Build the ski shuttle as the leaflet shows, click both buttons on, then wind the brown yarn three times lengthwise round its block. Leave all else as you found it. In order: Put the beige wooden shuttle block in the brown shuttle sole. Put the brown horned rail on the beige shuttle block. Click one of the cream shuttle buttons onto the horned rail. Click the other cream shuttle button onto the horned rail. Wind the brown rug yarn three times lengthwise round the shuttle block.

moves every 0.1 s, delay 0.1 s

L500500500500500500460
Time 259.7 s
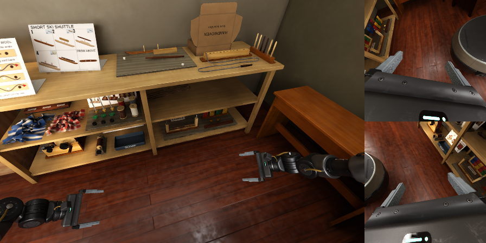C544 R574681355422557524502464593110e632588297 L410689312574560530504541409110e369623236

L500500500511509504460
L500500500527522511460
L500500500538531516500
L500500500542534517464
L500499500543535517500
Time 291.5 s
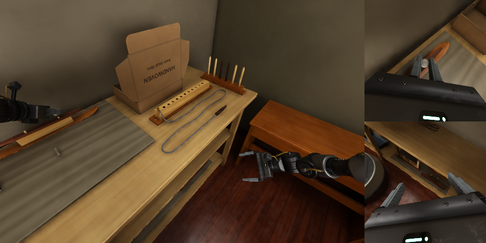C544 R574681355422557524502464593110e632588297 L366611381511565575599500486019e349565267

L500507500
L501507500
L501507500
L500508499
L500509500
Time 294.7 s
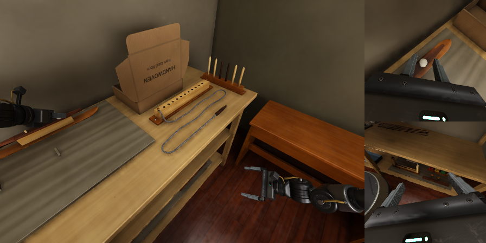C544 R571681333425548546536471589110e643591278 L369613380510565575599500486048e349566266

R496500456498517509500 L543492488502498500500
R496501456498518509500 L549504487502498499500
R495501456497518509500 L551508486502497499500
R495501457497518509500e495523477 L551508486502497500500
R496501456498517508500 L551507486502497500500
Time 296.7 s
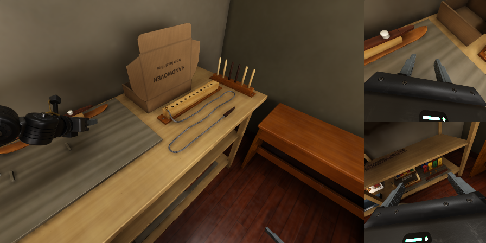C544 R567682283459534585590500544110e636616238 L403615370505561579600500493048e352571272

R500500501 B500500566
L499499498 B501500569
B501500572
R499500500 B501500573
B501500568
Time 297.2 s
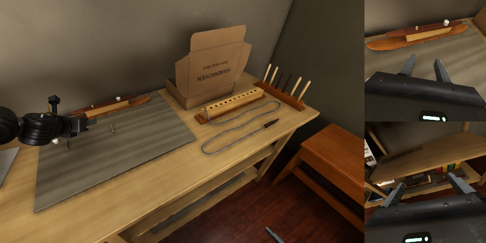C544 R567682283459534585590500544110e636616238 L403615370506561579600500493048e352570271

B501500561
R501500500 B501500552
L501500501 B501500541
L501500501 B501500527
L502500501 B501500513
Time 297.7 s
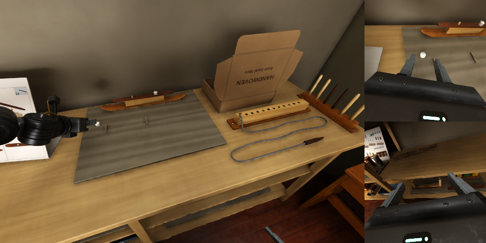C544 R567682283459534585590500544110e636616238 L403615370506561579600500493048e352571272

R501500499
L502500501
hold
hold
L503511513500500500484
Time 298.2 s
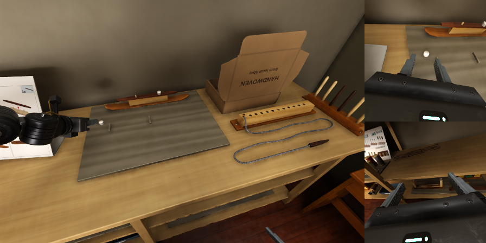C544 R567682283459534585590500544110e636616238 L403615370506561579600500493048e352571272

L507522526
L508528531
L506524527
L504519518501501500500
L501513511
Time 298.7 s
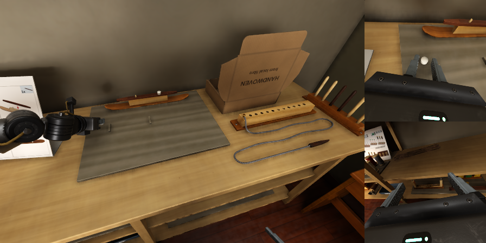C544 R567682283459534585590500544110e636616238 L406626382506561579600500492032e359578280

L500508506
hold
hold
L500499499500500500468
hold
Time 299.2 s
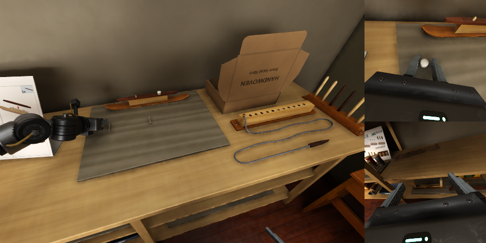C544 R567682283459534585590500544110e636616238 L406628384506561579600500492032e360579281

hold
hold
hold
hold
L501482500
L503465502
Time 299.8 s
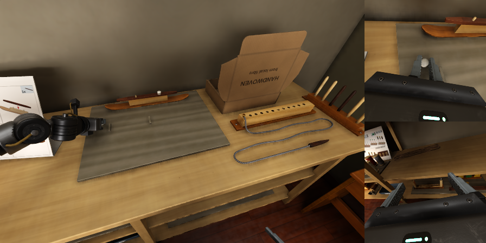C544 R567682283459534585590500544110e636616238 L407626384507561579600500492019e360578281

L512459509
L524468517
L535479526
L541488531
L544492532
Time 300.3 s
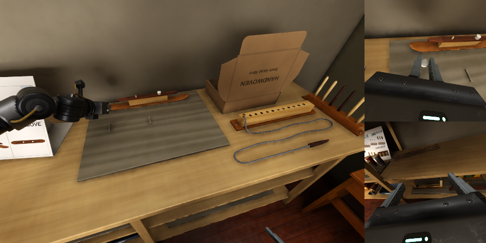C544 R567682283459534585590500544110e636616238 L420611394507561579600500492019e369572294

L544493531
L544492531
L541493529
L527495519
hold
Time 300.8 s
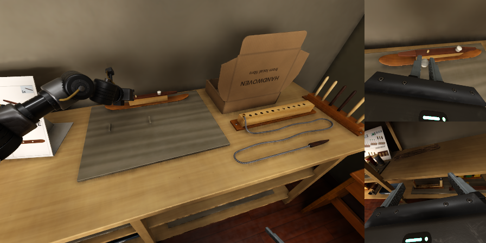C544 R567682283459534585590500544110e635616238 L440608408506561579600500492019e389570309

hold
hold
hold
L501502512
L502504523
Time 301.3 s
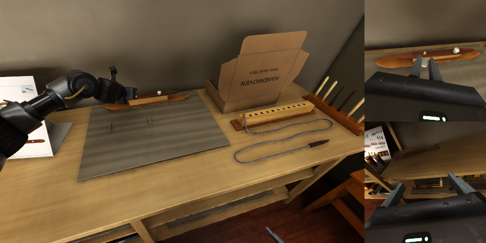C544 R567682283459534585590500544110e636616238 L440608410507561579600500492019e390570310

L502505528
L502505526
L501505517
L500506506
L499507500
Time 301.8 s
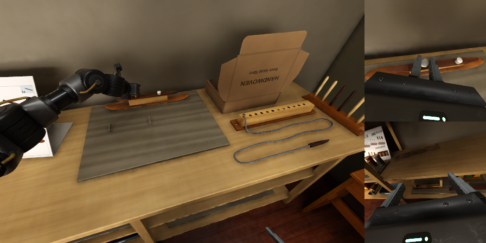C544 R567682283459534585590500544110e636616238 L441611420506561579600500492019e398570314

L499507500
L499507500
L500508500
L500508500
L500509500
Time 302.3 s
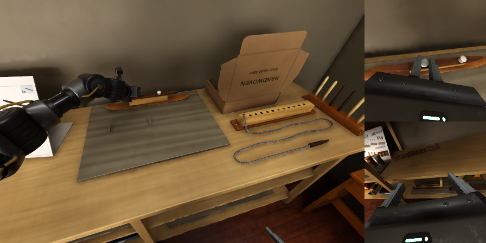C544 R567682283459534585590500544110e636616238 L441615420506561579600500492019e399572314

L500510499
L500514499
L500518499
L500521500
L499525500
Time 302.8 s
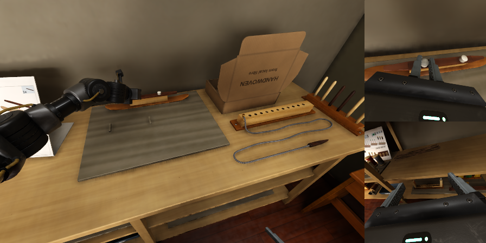C544 R567682283459534585590500544110e635616239 L441616421506558581600500492019e398574314

L499529500
L499529500
hold
hold
L499520500
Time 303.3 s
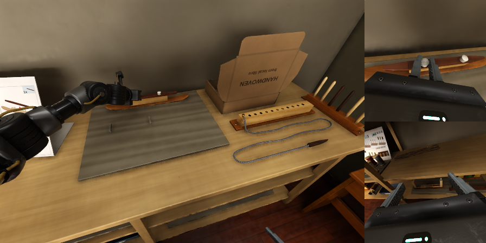C543 R567682284459534585590500544110e635617239 L440617422506557582600500492019e397575314

L499514500
L500507500
L500499500
L500490500
L500479500
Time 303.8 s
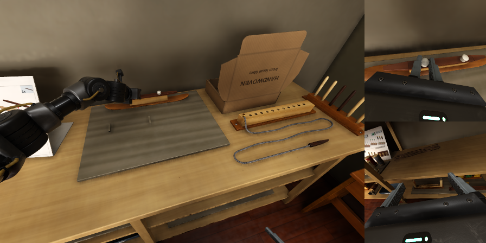C544 R567682283459534585590500544110e636616238 L441616420506561579600500492019e399572313

L500469499
L500468499
L500479500
L500491500
hold
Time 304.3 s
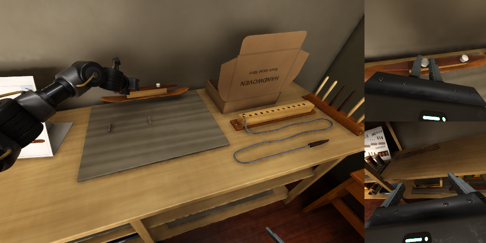C544 R567682283459534585590500544110e636616238 L441604420506561579600501492019e398566314

hold
hold
L494501483500507499500
L488502466500515499500
L482502455500520499500
L482501454500520499500
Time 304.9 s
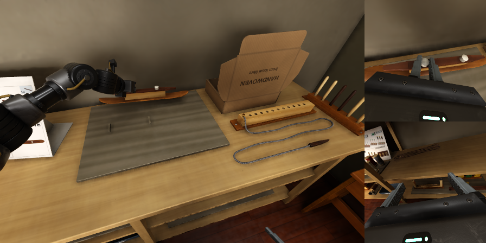C544 R567682283459534584590500544110e635616238 L438605411517561577598500479019e384568306

L484502455500520499500e455502466
L486502455500520500500e458499465
L485502455500520500500
L483503454500520499500
L483502454500520499500
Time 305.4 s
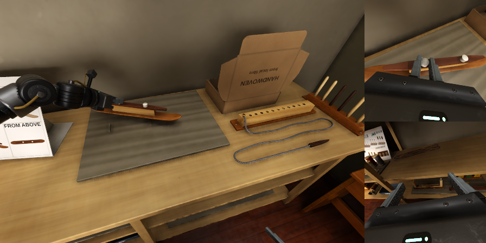C544 R567682283459534585590500544110e636616238 L429606389542561567585500447019e364568289

L484502454500520499500
L484501453500520500500
L484502454500520500500
L483502454500520499500
L483503453500520499500
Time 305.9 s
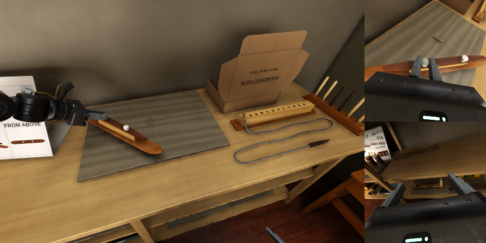C544 R567682283459534585590500544110e636616238 L421607366562561549562500421019e352566273

L482502453500520499500
L483504455500519500500
L488510467500514500500
L493518480499509500500
L497519491499504499500
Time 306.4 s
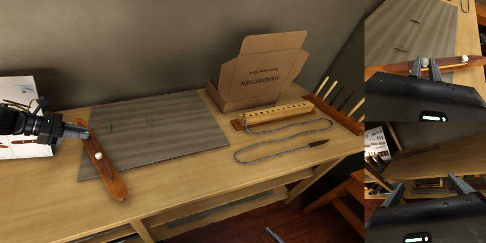C544 R567682283459534585590500544110e636616238 L413611345574561529536501407019e347565263

L499515497
L500508499
L500502499
hold
hold
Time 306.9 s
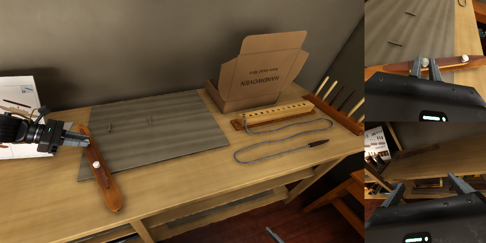C544 R567682283459534585590500544110e636616238 L412616344575560527534500406019e347567263

L500501500500500501514
hold
hold
hold
L501497500500500500527
L502479499
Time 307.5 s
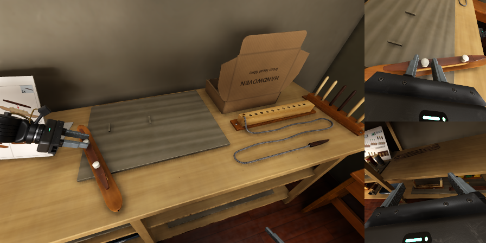C544 R567682283459534585590500544110e636616238 L412616344575561527534500406047e347567263

L505458500501499501500
L512448499504494504500e495478493
L520450498506489508500
L525451498508486509500
L526454498509485509500
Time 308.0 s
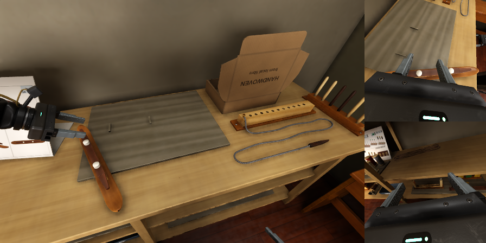C544 R567682283459534585590500544110e636616238 L420593343564564541546511412060e345558261

L527454499509486509500
L527453498509486509500
L527453498508486509500
L527453498508485508500e526450537
L527452498508485509500e533429533
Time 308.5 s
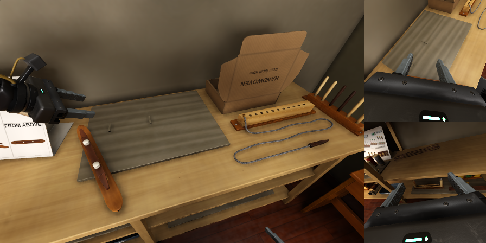C544 R567682283459534585590500544110e636616238 L434569342540564565563532429060e353541274

L524455497508486509500e539421524
L515470497505491506500e528445511
L505488498502496502500
L498500500
L497502501
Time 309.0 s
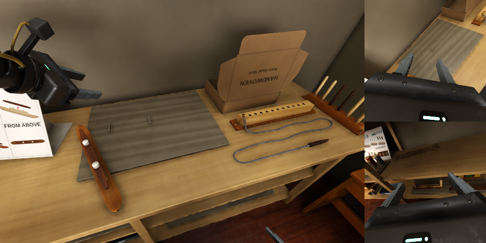C544 R567682283459534585590500544110e636616238 L440556341525561575569543442060e364519280

hold
hold
hold
L501500499
hold
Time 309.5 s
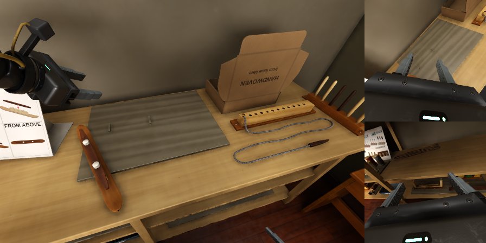C544 R567682283459534585590500544110e636616238 L440556341526562575569542441060e364519280

L502500500
hold
hold
hold
R499500500
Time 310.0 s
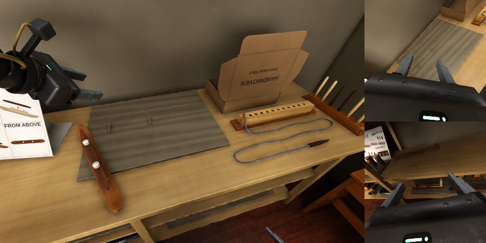C544 R567682283459534585590500544110e636616238 L441556341526562575569543441060e364519280

R497501500
R492502501498499501500e499501498
R485504503497498502500e498501495
R479505504496497502500e497502493
R473504505495497503500e496504492
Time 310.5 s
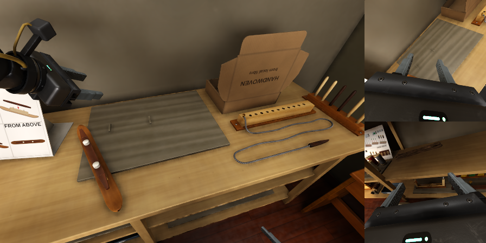C544 R561684284456536582589503546110e635617236 L441557341526562575569543441060e364519280

R468503506494496504500e496504490
R465501507494494504500e495504488
R464497507494492503500e495504487
R464493507495491503500e495503486
R465489508496490503500e495503484
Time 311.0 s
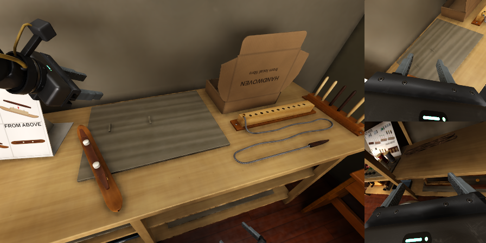C544 R543684287446541573583513554110e632620230 L441556341526562575569543441060e364519280

R469486507497489502500e495502483
R474483506499488500500e495501482
R480481504500487499500e496500482
R486481502501487498500e496499482
R492483499502487497500e496498483
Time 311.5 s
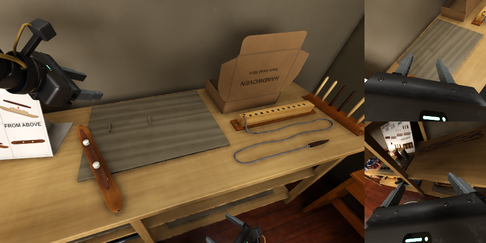C544 R531675290432543560570514570110e629620220 L441556341526562575569542441060e364519280

R497485497503488495500e496498483
R501487495503489494500e497498484
R504489494503490494500e498497486
R505492493502491494500e498497488
R506495494502493494500e498497490
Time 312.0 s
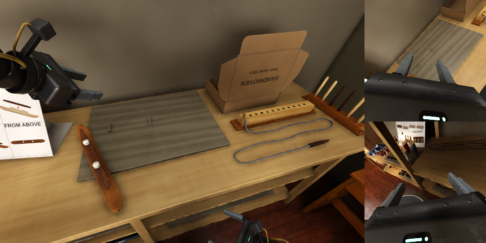C544 R532669288426547548556504582110e628619212 L441556341526562575569543441060e364519280

R506497495502494495500e499498492
R504498496e499498495
R502499498500498499500e500499497
hold
hold
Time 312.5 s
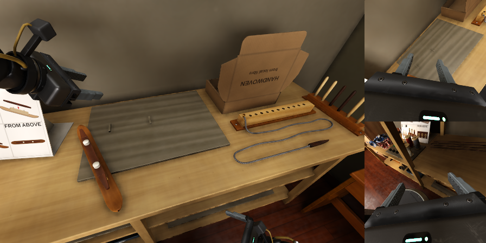C544 R534668286426550544551500586110e627618210 L441557341526562575569543441060e364519281

B500500501
B500500510
B500500527
L499500499 B500500543
B500500550
